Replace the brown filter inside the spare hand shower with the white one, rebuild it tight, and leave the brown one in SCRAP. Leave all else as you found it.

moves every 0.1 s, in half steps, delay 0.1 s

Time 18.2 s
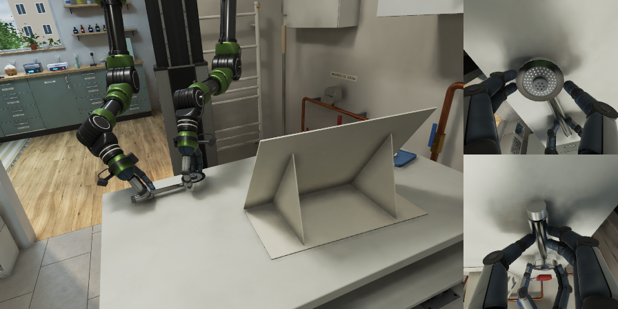C525 R431614435544588517464500593016t500483645i512518646m488515645e397546526 L464610447499600500486500401070t500544644i512456645m488457645e496544546

Lt500497500i500503500m500503500
Lt500492501i500506501m500506501
L501496502500488500500t500490501i500507501m500507501
L501498502500468500500t500491500
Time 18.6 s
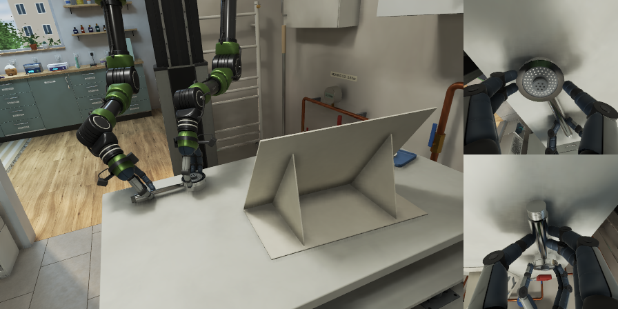C525 R431614435544588517464500593016t500483645i512518646m488514645e397546526 L464610447499600500486500401069t500544644i512457645m488457645e496544546

L501498504502436501500t500490499i500508500m500508500
L501500504502404499500i500509500
L501498502501380498500t500489499
L502498501499366498500m500509499
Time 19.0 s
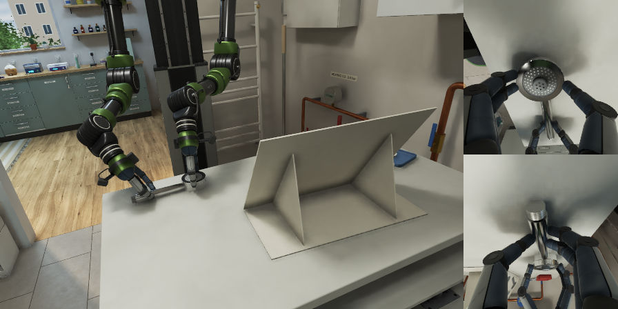C525 R431614435544588517464500593016t500483645i512517646m488515645e397546526 L464610448499600502522502402069t500543644i512457646m488457646e494544545

L500498500499360498500
L501498498499358498500i500509499
L501498498501358498500
L501498498501358498500
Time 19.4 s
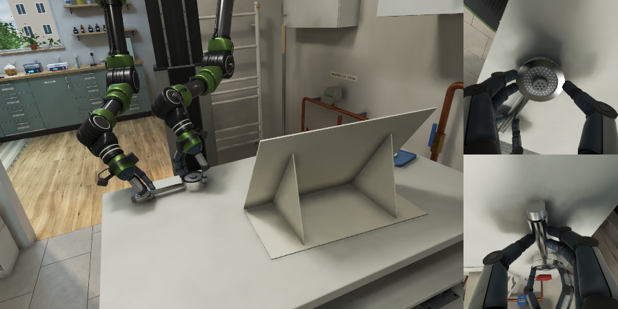C525 R431614435544588517464500593016t500483645i512517646m488515645e397546526 L464610448499600501583501445068t500543644i512457646m488458646e488540536

L500498500501358498500
L500498500502358499500
L502498501502358499500
Rt500513495i500487495m500491497 L502496501502360501500
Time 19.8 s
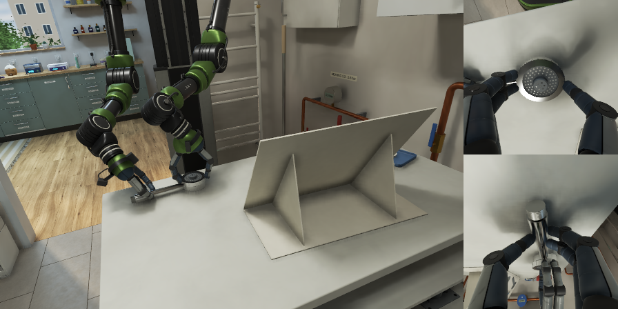C525 R431614435544588517464501593016t500483645i512517646m488514645e397546526 L464610448499600500598501520068t500544644i512458646m488458645e482532522

Rt500512495m500492497 L501496502502360501500
Rt500513495m500491497 L501498502502358501500t500489499i500508500m500507500
L501498502504358501500
L501496502503358503500
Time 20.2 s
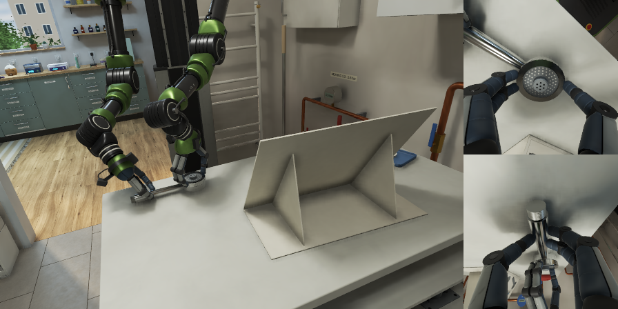C525 R431614435544588517464500593016t500483645i512517646m488514645e397546526 L464610447500600499556500583069t500544644i512458646m488458645e481523510

L501498502501358502500
Rt500512495m500492497 L499498502501358502500
L499498502501356502500
L499498502501356504500
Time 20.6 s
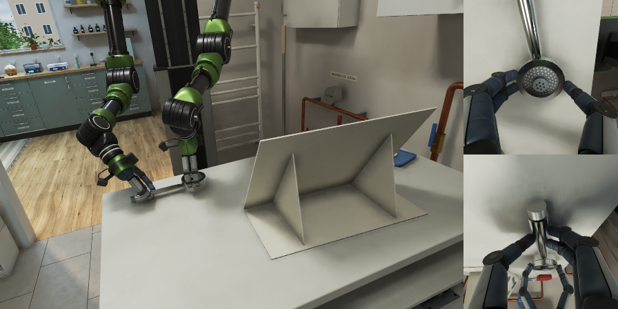C525 R431614435544588517464500593016t500483645i512517646m488514645e397546527 L464610447501600500481500598069t500544644i512457646m488458646e487523508

Rt500513495 L499498502499356504500
Rt500515494i500485494m500490496 L499498504499358504500
Rt500518493i500483493m500488496 L499498504499358504500
Rt500518492i500482492m500487495 L499498504499358504500
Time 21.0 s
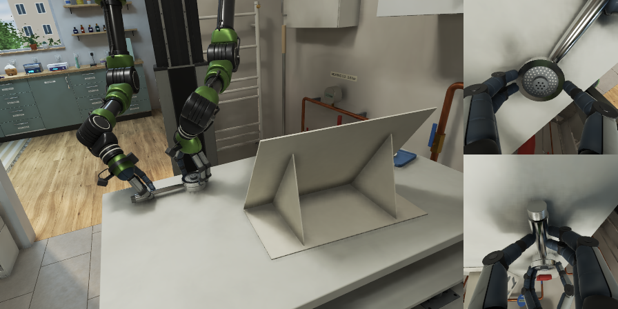C525 R431614435544588517464500593016t500483644i512517646m488514645e397546527 L464610447502600501418501557069t500544644i512457646m488458646e493532518

Rt500519492 L499498502499356504500
Rt500516494i500484494m500489496 L499498502497356503500
Rt500512496i500487495m500492497 L499498502497356503500
Rt500515494i500485494m500490496 L499498502496356501500
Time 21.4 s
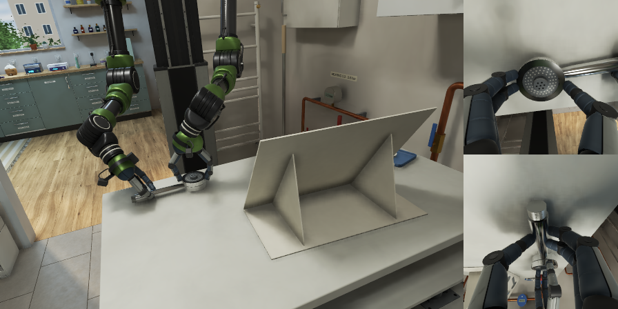C525 R431614435544588517464500593016t500483645i512517646m488514645e397546527 L464610448501600502404502472069t500544644i512458646m488458646e497541536

Rt500517493i500483493m500489496 L499498502495366503500
Rt500519492i500482492m500487495 L500498500495384503500
L498498499495412503500t500494500i500504500m500503500
L499496498496442501500t500500501i500500501m500501500
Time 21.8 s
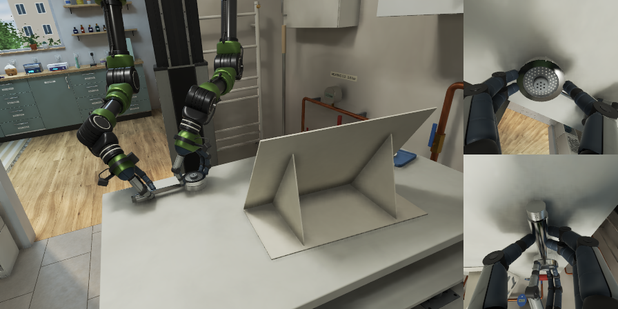C525 R431614435544588517464500593015t500483645i512517646m488514645e397546527 L464610448500600502437502422069t500544644i512458646m488458646e497544543

L500498500496466501500t500502501i500499501m500499501
Rt500516494i500484494m500489496 L500498500t500503501i500498501m500497501
Rt500512496i500487495m500492497 Lt500503501i500496500m500496501
Lt500507500i500492500m500493500
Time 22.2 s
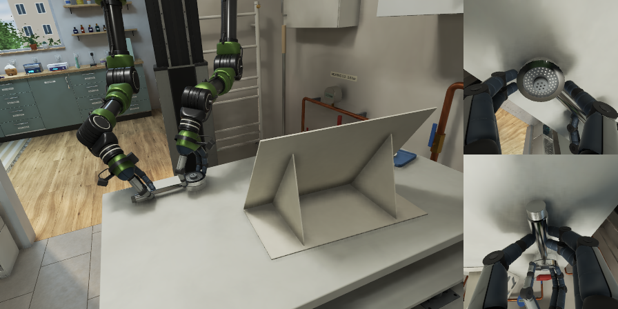C525 R431614435544588517464500593016t500483645i512517646m488514645e397546526 L464610448499600500454500411074t500547645i512456647m488456647e497545546

Lm500493500
Rt500513495 Lt500505500i500495500m500494500
Li500497500
L499498502501508498500
L499498502501522498500
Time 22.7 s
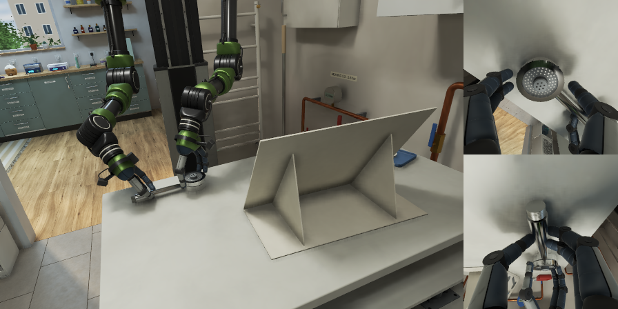C525 R431614435544588517464500593016t500483645i512517646m488514645e397546526 L464610448499600500455500411089t500554645i512448647m488448647e497545546

L499498502501548498500
L502500501501582498500
L502500501500612500500
L500498500499630502500
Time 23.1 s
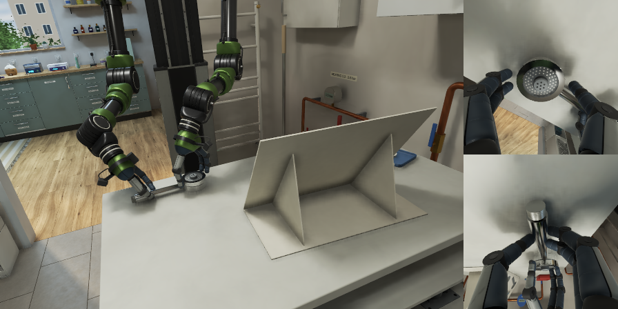C525 R431614435544588517464501593016t500483645i512517646m488514645e397546526 L464610448501600501436501423090t500555645i512447647m488447647e497544544

L498496499499638504500
L498496499499642504500
L498498499499642504500
L498496499501642502500
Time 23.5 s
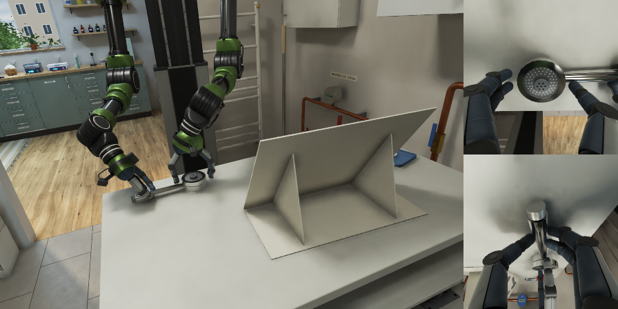C525 R431614435544588517464500593016t500483645i512517646m488514645e397546526 L464610448502600500401502485090t500555645i512447647m488447647e497541534

L500496500501642502500
L499496502502642501500
L499496502502640501500
L499496504502640499500
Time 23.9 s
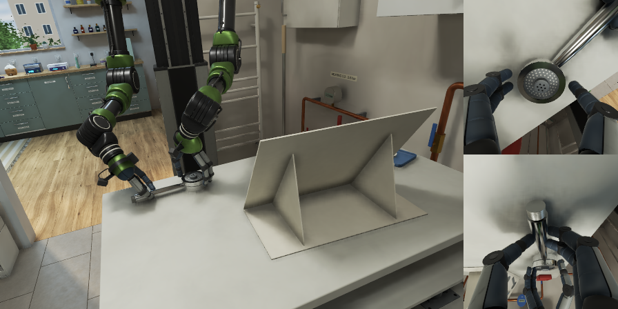C525 R431614435544588517464500593016t500483645i512517646m488514645e397546527 L464610447501600499420501560090t500555645i512447647m488447647e494533520

L499496504502640499500
L501496504502642499500
L499496504502642499500
L501496504502642499500
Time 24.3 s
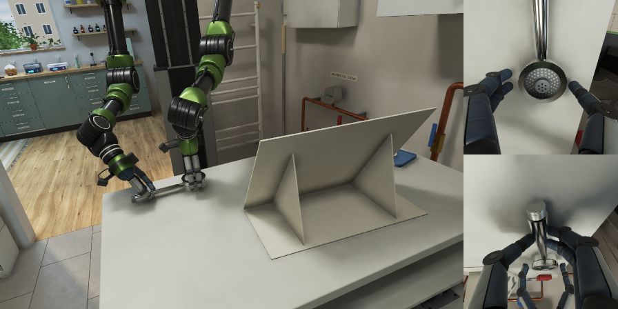C525 R431614435544588517464500593016t500483645i512517646m488514645e397546527 L464610447500600499485501599090t500555645i512447647m488447647e488524509

L501496504502640499500
L501496504501640498500
L501496504501642498500
L501498504499642498500
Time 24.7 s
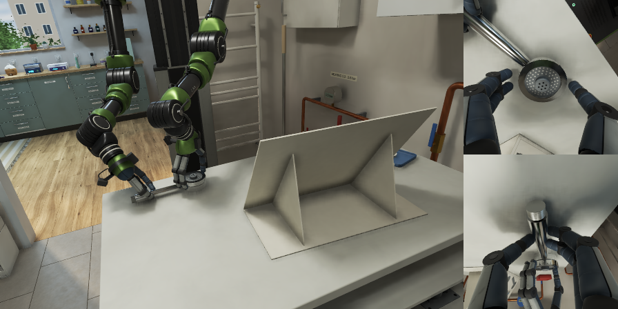C525 R431614435544588517464500593016t500483645i512517646m488514645e397546527 L464610447499600500567501575090t500555645i512447647m488447647e481523511

L501498504499642498500
L501498504499642498500
L503498505499642498500
L503498505499642498500
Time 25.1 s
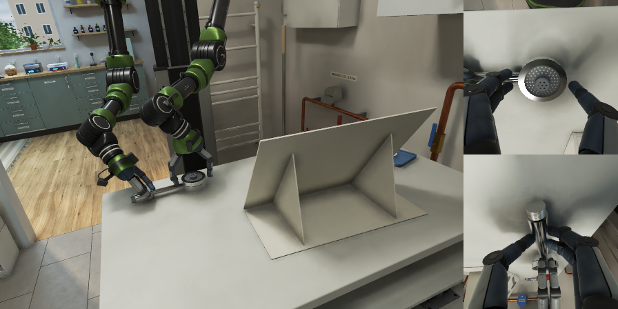C525 R431614435544588517464500593016t500483645i512517646m488514645e397546527 L463610447499600500599501515090t500555645i512447647m488447647e481530520

L503498503499640498500
L503498503498640499500
L503498503498642499500
L503498503498642501500
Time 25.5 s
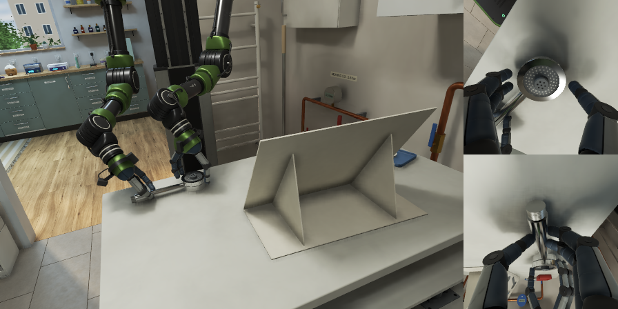C525 R431614435544588517464500593016t500483645i512517646m488514645e397546526 L463610447500600502581501441090t500555645i512447647m488447647e486539534

L503498503496636501500
L502496501495622503500
L502496501495600503500t500492500i500506500m500506500
L502498499495570503500t500488497i500511497m500511497
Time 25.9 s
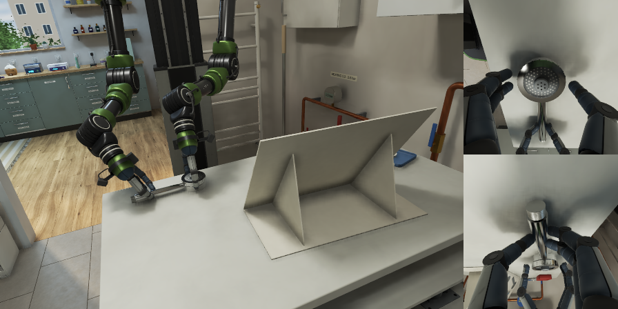C525 R431614435544588517464500593016t500483645i512517646m488514645e397546526 L464610448501600502518502402090t500555645i512447647m488447647e493544544

L502500499496544501500t500489496i500511496m500511496
Lt500495500i500503500m500503500
Lt500492500i500505501m500505501
Lt500491501i500507502m500506502
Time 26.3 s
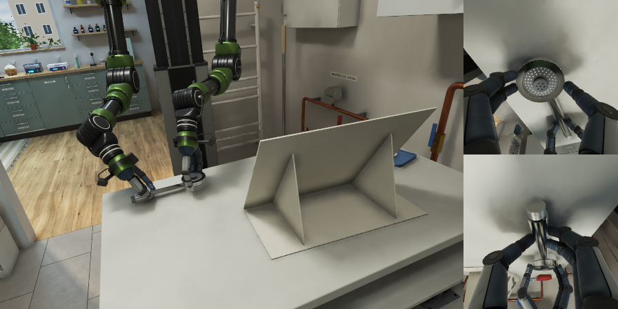C525 R431614435544588517464500593016t500483645i512517646m488514645e397546526 L464610447501600500486500401071t500545643i512456644m488456644e495544546

Lt500491499i500508500m500508500
Lt500490499i500509500m500509500
hold
Lt500490499i500509500
L501500504500500500500
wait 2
L501500504500478500500
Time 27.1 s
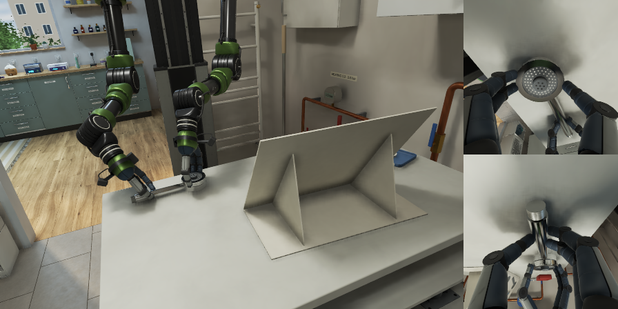C525 R431614435544588517464500593016t500483645i512517646m488514645e397546526 L464610447500600500485500401069t500543644i512457646m488457646e495544546

L501500504500454500500
L501500504500418500500
L499500502500390500500
L500500500498370499500
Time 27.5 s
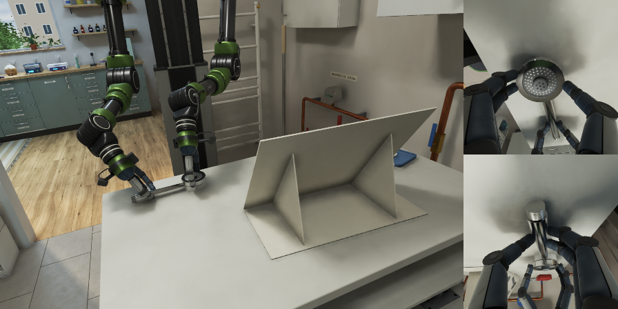C525 R431614435544588517464500593016t500483645i512517646m488514645e397546526 L464610448500600501513501401069t500543644i512457646m488457646e494544545

L500500500498362499500
L500500500496360499500
L500500500499358498500
L500500500499358498500
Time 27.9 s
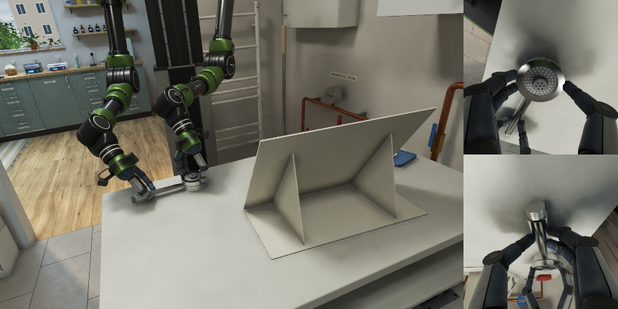C525 R431614435544588517464500593016t500483645i512517646m488514645e397546526 L464610448499600500583501444069t500543644i512457646m488458646e487539535

L500498500501358498500
L500498500501358498500
L500498500502358499500
Rt500514495i500486495m500491497 L500498500502358499500
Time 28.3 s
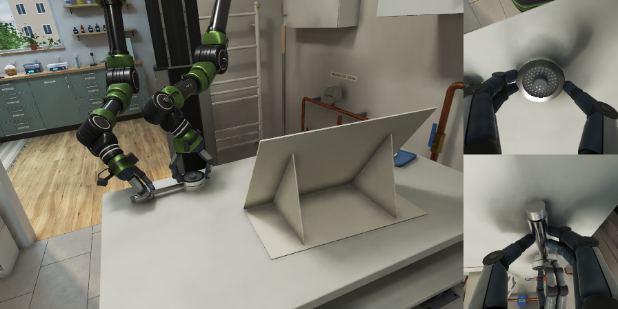C525 R431614435544588517464501593016t500483645i512517646m488514645e397546526 L464610448499600499600501510069t500544644i512458646m488458646e482533524

Rt500516494i500484494m500489496 L502498501502358501500
Rt500518493i500483493m500488496 L501498502502358501500
Rt500519492i500482492m500487495 L501498502502358501500
L501498502502358501500
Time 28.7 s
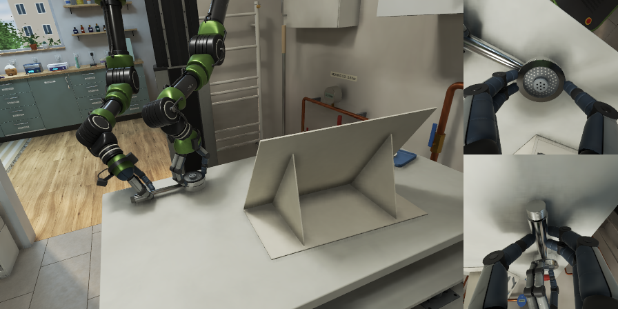C525 R431614435544588517464501593015t500483645i512517646m488514645e397546526 L464610447501600499556501583069t500544644i512458646m488459646e481522509

L501498502501358502500
L501498502501358502500
L501500502501358504500
Rt500516494i500484494m500489496 L501500504501358504500
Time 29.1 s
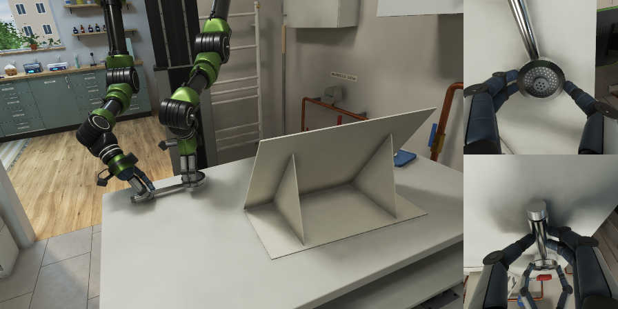C525 R431614435544588517464501593015t500483645i512517646m488514645e397546526 L464610447502600499491501600069t500544644i512458646m488458646e486522508

Rt500513495i500486494m500492497 L501498504499358504500
L499498504499358504500
Ri500487495 L499500504499356504500
Rt500513496 L499500504499356504500
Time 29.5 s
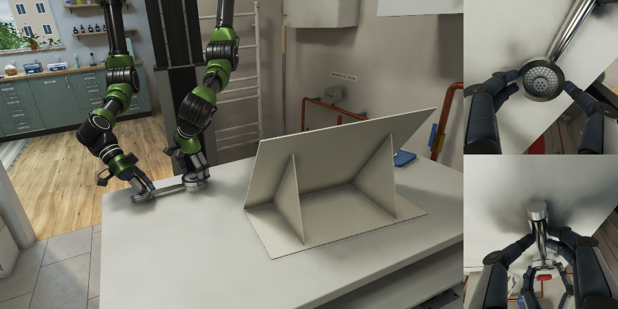C525 R431614435544588517464500593016t500483645i512517646m488514645e397546527 L464610447502600500418502557069t500544644i512458646m488458646e494533520

L499498504498356506500
L499498504497358503500
L499498502497358503500
L499500502495358503500
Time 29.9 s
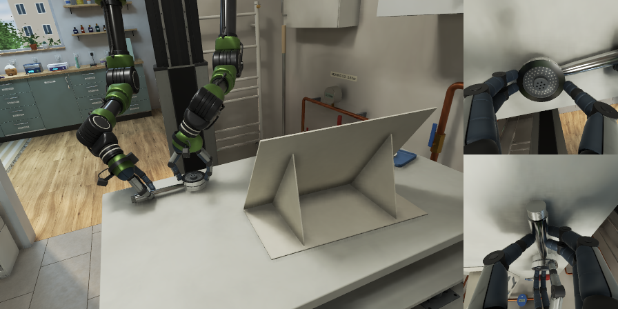C525 R431614435544588517464500593016t500483645i512517646m488514645e397546527 L464610448502600501400502492069t500544644i512458646m488458646e497539531

L499500502495360503500
L499498502495376503500
L499498502495396503500t500491500i500505500m500505500
Rt500515494i500485494m500491497 L498498499496428501500t500497500i500502500m500502500
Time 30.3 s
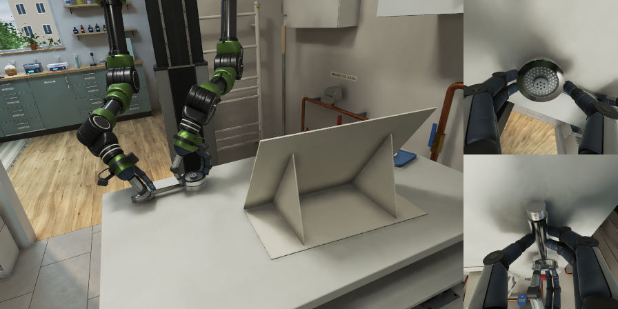C525 R431614435544588517464501593016t500483645i512517646m488514645e397546527 L464609448501600502437502423069t500544644i512458646m488458646e497544544

Rt500516493i500484493m500490496 L498500499496454501500t500501501i500499500m500499500
Rt500518492i500482493m500488495 Lt500502501i500498500m500498500
Rt500512495i500487495m500492497 Lt500503501i500497500m500497500
Rt500512496 L500498500498496499500t500504501i500496501m500496501
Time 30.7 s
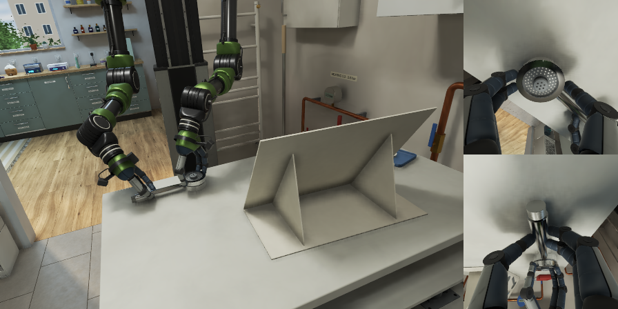C525 R431614435544588517464500593016t500483645i512517646m488514645e397546526 L464610448500600500453500412074t500547645i512456646m488456646e497544546

Lt500508501i500492501m500492501
Li500493500m500493500
Lt500504500
L501498502500502500500
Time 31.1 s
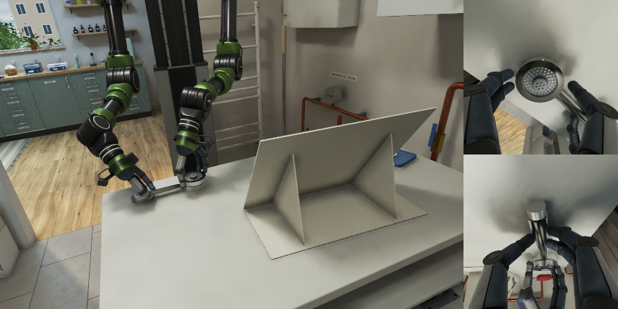C525 R431614435544588517464500593016t500483645i512517646m488514645e397546526 L464609447500600500454500411089t500554646i512448647m488448647e497544546

L501498502500514500500m500499500
L501500502500532500500
L501500502502566501500
L501500502502598501500
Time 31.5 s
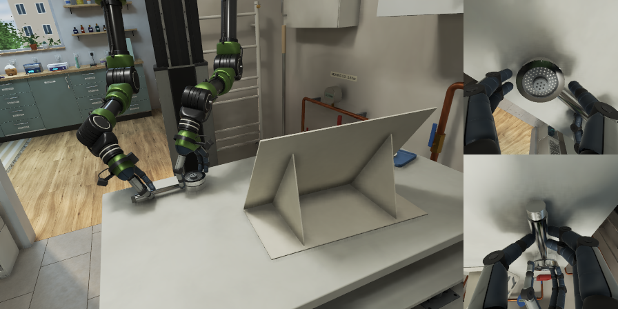C525 R431614435544588517464501593016t500483645i512517646m488514645e397546526 L464610448501600500445500416090t500554645i512447647m488447647e497544545

L500498500499622502500
L498498499499636502500
L499496498499640504500
L498498499499642504500
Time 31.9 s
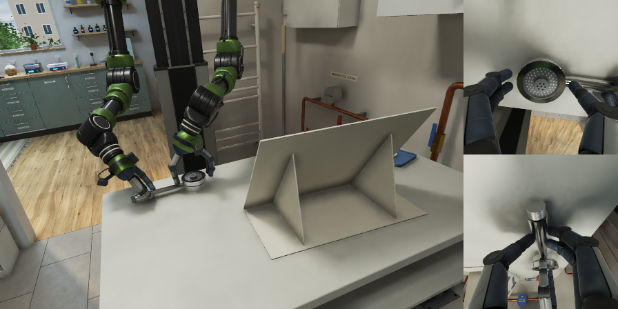C525 R431614435544588517464500593016t500483645i512517646m488514645e397546526 L464610448502600501406502467090t500555645i512447647m488447647e497542539

L498496499501642504500
L500496500501642502500
L499496502502640501500
L499496502502640501500
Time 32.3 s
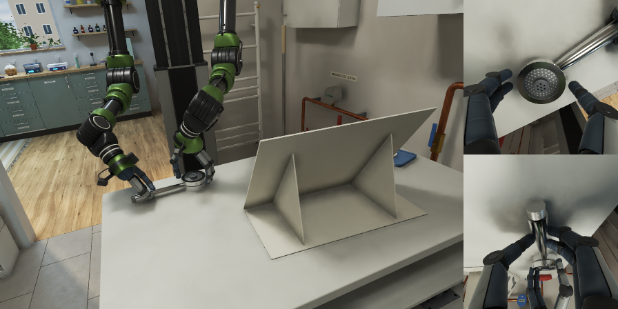C525 R431614435544588517464500593016t500483645i512517646m488514645e397546527 L464610447501600499410501544090t500555645i512447647m488447647e496536525

L499496504502640501500
L499496504502642501500
L499496504502642499500
L499496504502640499500
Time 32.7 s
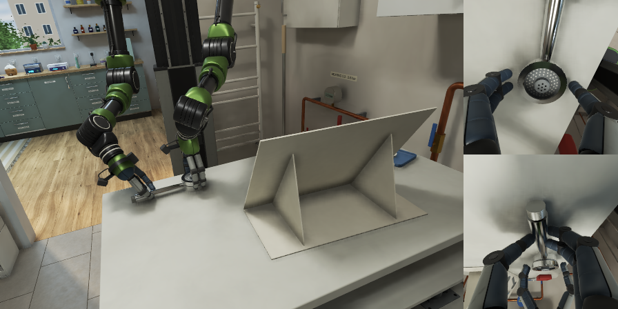C525 R431614435544588517464500593016t500483645i512517646m488514645e397546527 L464610447500600499467501594090t500555645i512447647m488447647e490527512

L501496504502640499500
L501496504501640498500
L501496504501642498500
Rt500514495i500486495 L501496504501642498500
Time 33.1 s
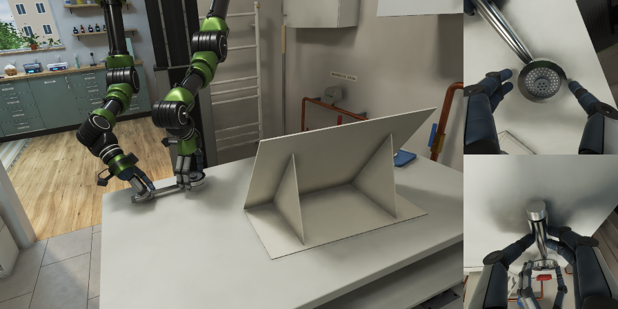C525 R431614435544588517464500593016t500483645i512517646m488514645e397546527 L464610447499600500551501586090t500555645i512447647m488447647e482521508

Rt500513495 L501498504501642498500
Ri500487495 L501498504499642498500
L501498504499640498500
L503498505499640498500
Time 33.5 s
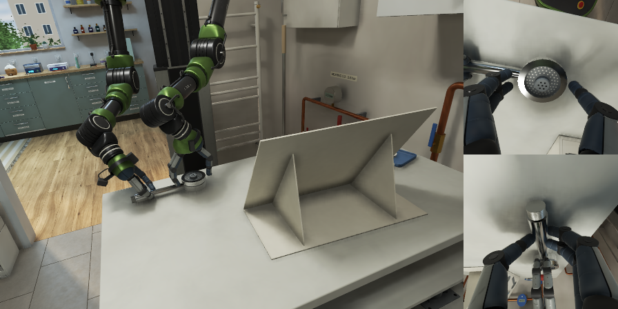C525 R431614435544588517464500593016t500483645i512517646m488514645e397546527 L463610447499600500594501534090t500555645i512447647m488447647e481527515

L503498505499642498500
L503498505498642499500
L503498503498642499500
L503498503496640499500
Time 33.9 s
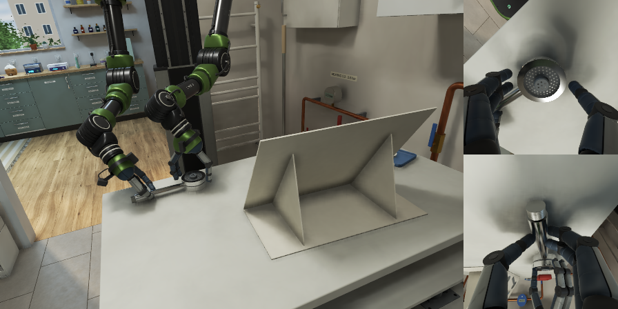C525 R431614435544588517464500593016t500483645i512517646m488514645e397546526 L463610448499600502586501449090t500555645i512447647m488447647e486538532

L503498503496640499500
L503498503496640501500
L502498501498630501500
L502496499495614503500t500496500i500503500m500503500
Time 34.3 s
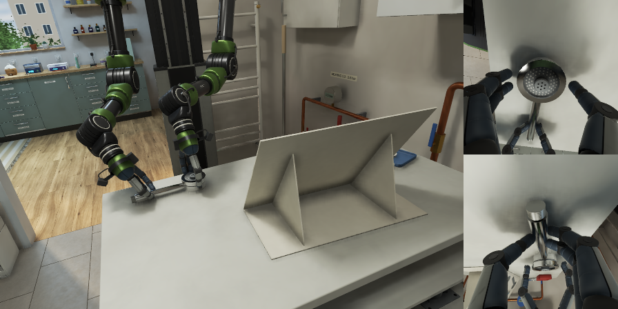C525 R431614435544588517464500593016t500483645i512517646m488514645e397546526 L464610448500600502535502406090t500555645i512447647m488447647e491542541

L502496499495584503500t500489497i500511496m500511496
L502496499496556501500t500496500i500501500m500501500
L502498501498532501500t500493501i500505501m500505501
Lt500496500i500504500m500504500
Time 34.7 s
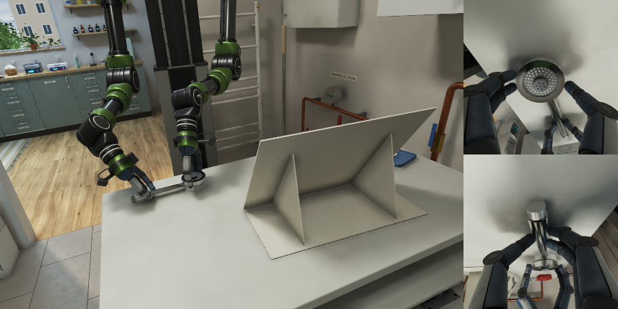C525 R431614435544588517464500593016t500483645i512517646m488514645e397546526 L464610448501600500490500401078t500548645i512453646m488452646e495544546

Lt500491499i500509499m500509499
Lt500489498i500510498m500510498
Lt500488499i500510499m500510499
Lt500488499m500509499
Lt500489499
hold
L499496502i500509499m500508499
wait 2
L501496502500478500500
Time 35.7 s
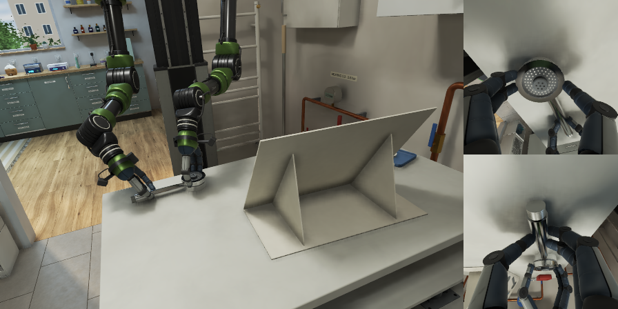C525 R431614435544588517464500593016t500483645i512517646m488514645e397546526 L464610447500600500485500401069t500543644i512457645m488457645e496544546

L501496502500452500500
L501496502500416500500
L499498502500388500500
L500496500501370498500
